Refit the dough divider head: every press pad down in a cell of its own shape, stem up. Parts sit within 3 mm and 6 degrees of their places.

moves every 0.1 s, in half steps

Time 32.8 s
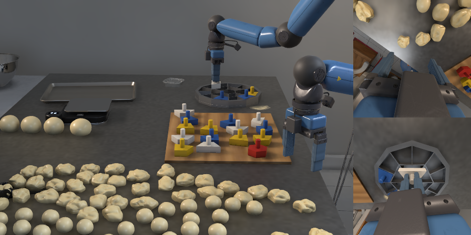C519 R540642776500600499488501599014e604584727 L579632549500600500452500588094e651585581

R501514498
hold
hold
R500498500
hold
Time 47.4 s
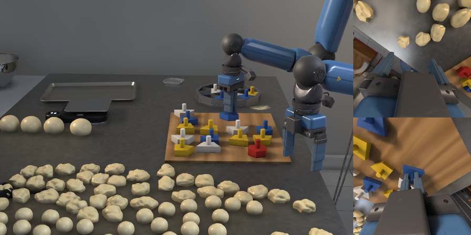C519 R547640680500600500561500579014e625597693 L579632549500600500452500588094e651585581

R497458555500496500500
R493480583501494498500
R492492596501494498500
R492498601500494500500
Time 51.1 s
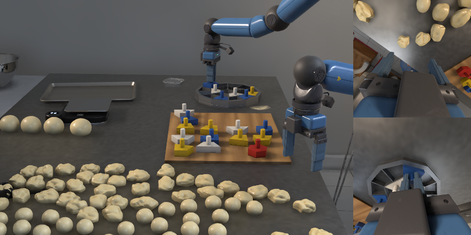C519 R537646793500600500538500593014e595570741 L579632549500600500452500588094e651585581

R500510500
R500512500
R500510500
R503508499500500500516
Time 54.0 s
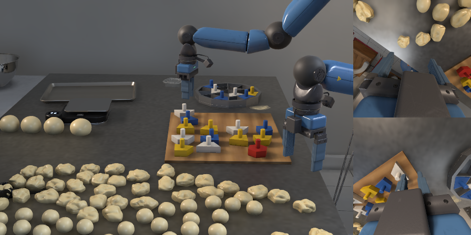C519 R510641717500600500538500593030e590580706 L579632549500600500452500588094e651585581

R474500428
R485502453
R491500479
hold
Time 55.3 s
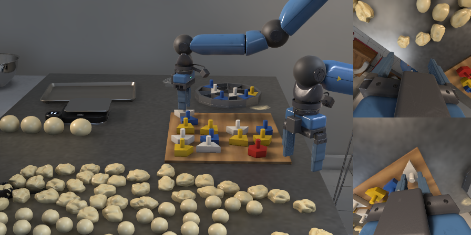C519 R508649708501600500538500593030e586578701 L579632549500600500452500588094e651585581

R500506500
R500502500
hold
hold
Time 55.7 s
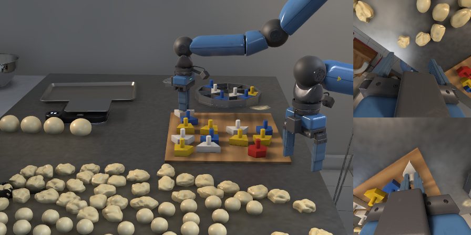C519 R507650708500600500538500593014e586578701 L579632549500600500452500588094e651585581

hold
hold
R500472500
R501444503
R506432510500498500500
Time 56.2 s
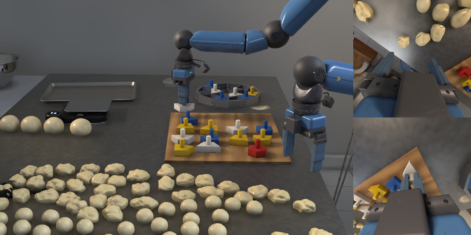C519 R507642709500600500538500593014e587578701 L579632549500600500452500588094e651585581

R514436524500496500500
R528458552500490500500
R542480581500486500500
R550494595500484500500
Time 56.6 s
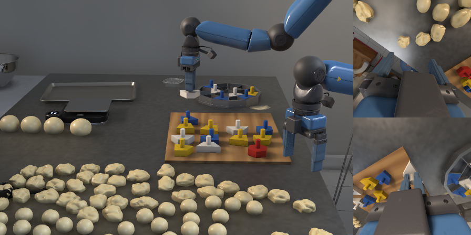C519 R515634722499600500530500595014e592582706 L579632548500600500452500588094e651585581

R551498597501482498500
R551500597501482498500
R549500596500484500500
R550500595500484500500
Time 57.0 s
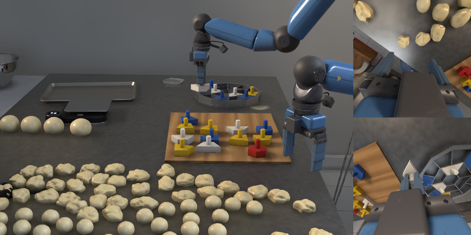C519 R526634744500600500517501599014e599585713 L579632549500600500452500588094e651585581

R552500596501482498500
R551498597501482498500
R549498596500484500500
R549498596502484501500
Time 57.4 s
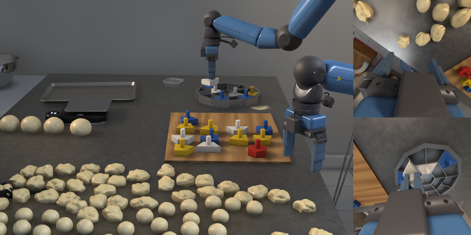C519 R537634765500600499504501600014e603585722 L579632549500600500452500588094e651585581

R550500595502482501500
R548500591500484500500
R542500581500486500500
R529510555503490499500
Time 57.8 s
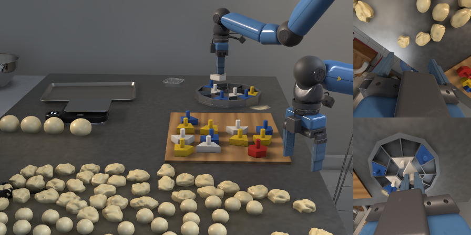C519 R547634784500600500492500600014e606583730 L579632549500600500452500588094e651585581

R517524528
R506536510500498500500
R502542501
R498530499
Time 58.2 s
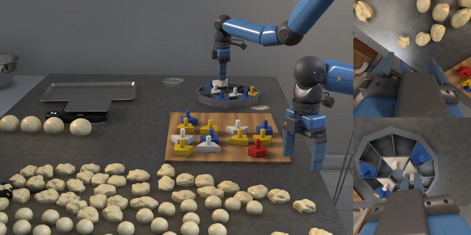C519 R548643786500600500490500600014e606583732 L579632549500600500452500588094e651585581

R498512499
R500502500
hold
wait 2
R500502500
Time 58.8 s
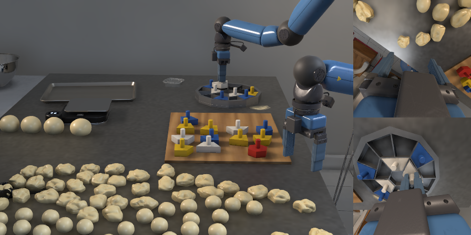C519 R548644786500600500490500600014e606583732 L579632549500600500452500588094e651585581

R500504500500502500500
R502506501
R503508499
R501510498
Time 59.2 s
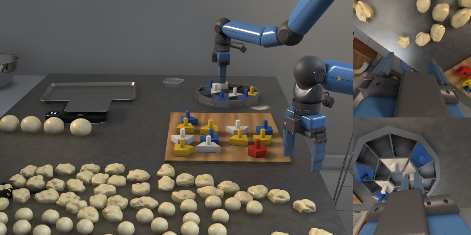C519 R548645786500600500491500600014e606583732 L579632549500600500452500588094e651585581

R500510500
R500510500
R500510500
R500510500
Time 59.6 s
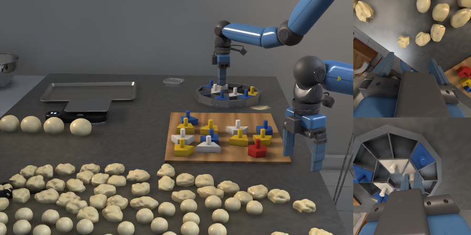C519 R548648786500600500491500600014e606583732 L579632549500600500452500588094e651585581

R500510500
R500510500500500500516
hold
hold
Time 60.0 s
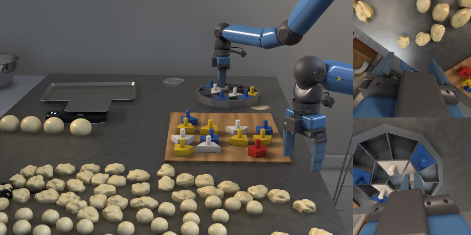C519 R548650786500600500491500600019e606582732 L579632549500600500452500588094e651585581

R500500500
hold
hold
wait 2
R502470501
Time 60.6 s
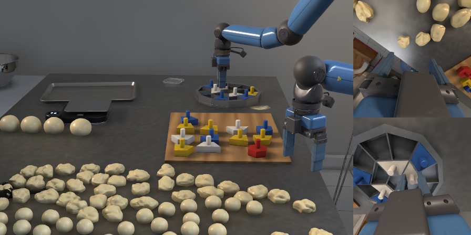C519 R548650786500600500491500600030e606582732 L579632549500600500452500588094e651585581

R500444496
R491450475500506500500
R481472448500512500500
R471490424500516500500
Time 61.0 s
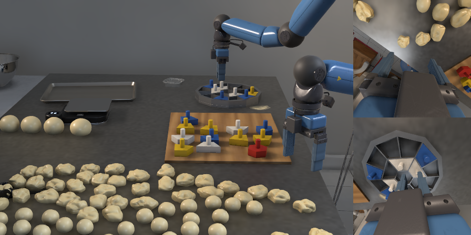C519 R546640781500600500496500600030e607584729 L579632549500600500452500588094e651585581

R465498407500520500500
R463502402500520500500
R463502402500520500500
R464502404498522499500
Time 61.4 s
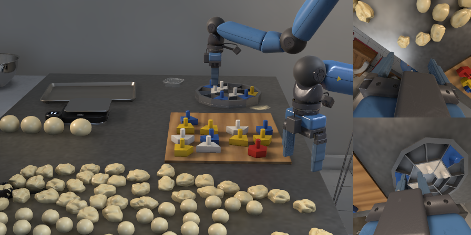C519 R538640760500600501511499599030e606588719 L579632549500600500452500588094e651585581

R465502403498522499500
R463502402500520500500
R462502403500520500500
R462502403500520500500
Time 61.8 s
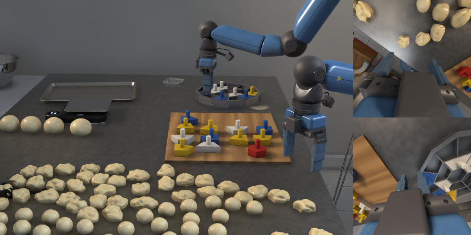C519 R530641738501600501527499596030e604589710 L579632549500600500452500588094e651585581

R462500403499522502500
R462500403499522502500
R463502402500520500500
R463502402500520500500
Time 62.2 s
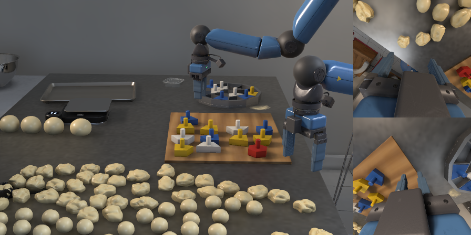C519 R521641716500600501542499591030e600587703 L579632549500600500452500588094e651585581

R464502404497522501500
R462500403497522501500
R465500407500520500500
R473500425500514500500
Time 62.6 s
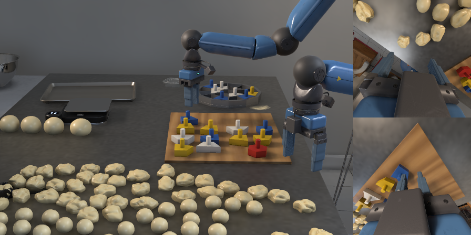C519 R513642695501600501556499583030e593583695 L579632549500600500452500588094e651585581

R482500451499510502500
R492500477
R498500495
hold
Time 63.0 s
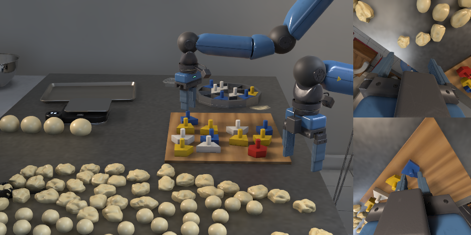C519 R511642688500600501560499580030e591582693 L579632549500600500452500588094e651585581

hold
hold
hold
R497516501
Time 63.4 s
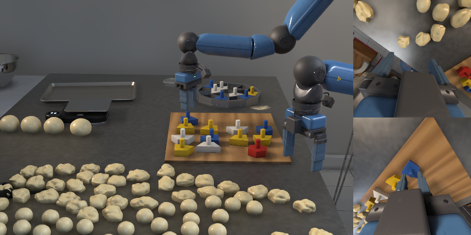C519 R511642688500600500560500580030e591582693 L579632549500600500452500588094e651585581

R496532503
R499534502
R500526500500500500477
R500516500
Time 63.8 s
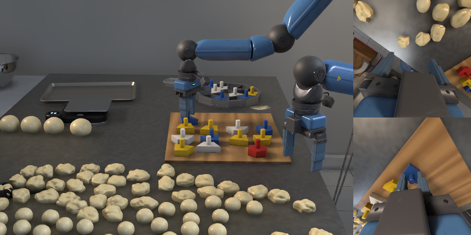C519 R510649688500600500560499580030e589581693 L579632549500600500452500588094e651585581

R500508500
hold
hold
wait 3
R500472500
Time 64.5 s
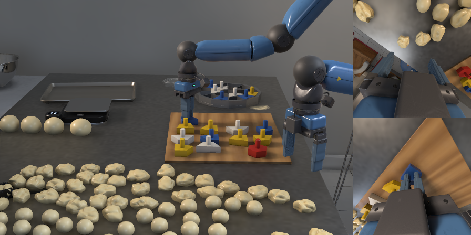C519 R510650688500600500560500580014e589581693 L579632549500600500452500588094e651585581

R502444501
R507432508500496500500
R516436520498492499500
R533458544498482499500
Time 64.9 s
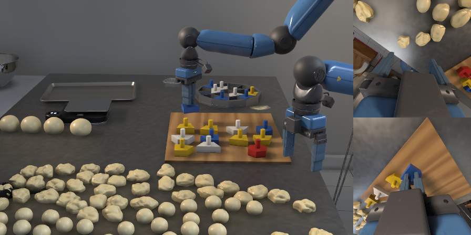C519 R512637690500600500558500582014e592582694 L579632548500600500452500588094e651585581

R550480567500472500500
R559494579501466498500
R561498580501466498500
R561500580500466500500
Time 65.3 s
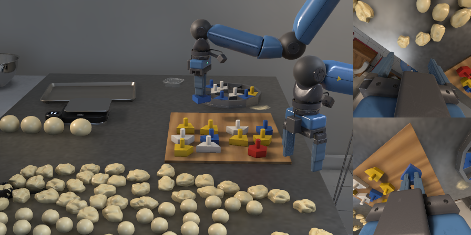C519 R524634706500600500536500593014e602589700 L579632549500600500452500588094e651585581

R561500580500466500500
R561500580501464498500
R559500579503464499500
R559500579502466501500
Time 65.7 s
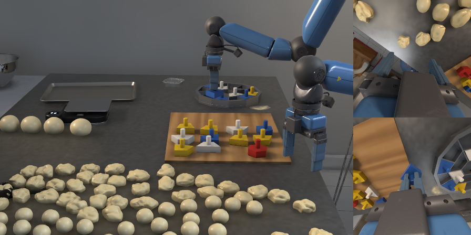C519 R537634724500600500510500599014e613593704 L579632549500600500452500588094e651585581

R561500580500466500500
R561500580501464498500
R559500579501464498500
R559500579500466500500
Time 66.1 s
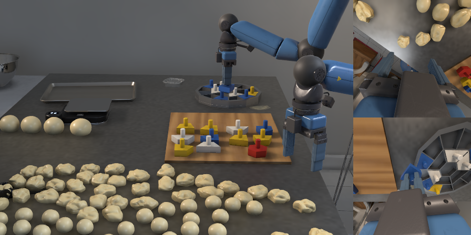C519 R551634742500600500483500599014e620595708 L579632549500600500452500588094e651585581

R561498580500466500500
R561500580501466498500
R559500579503466499500
R559500579502464501500
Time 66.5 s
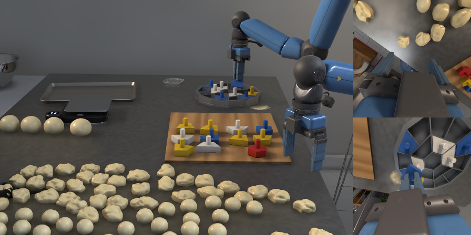C519 R564634760500600500458500591014e625596712 L579632549500600500452500588094e651585581

R559498579500464500500
R557498575501468498500
R551502565501472498500
R535512545502480501500
